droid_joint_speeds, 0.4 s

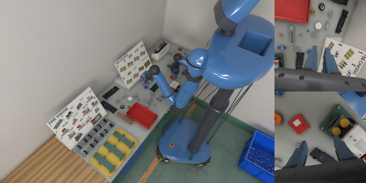R joints -7 -11 117 1 -106 -40, 356 -178 109, -1 1 -100, -74 67 1, 65. L joints 0 0 140 0 -114 -90, 447 216 298, 43 0 -90, 90 0 43, 19. Torso joints 799. Base. Camera -119 1043 1444, 37 -50 -78, -80 -60 0

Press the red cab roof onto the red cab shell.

[0.61, 0.13, -0.27, 0.01, 0.15, -1.44, 0.31, 0.00, 0.00, 0.00, 0.00, 0.00, 0.00, 0.80, 0.000, 0.000, 0.000, 0.000]
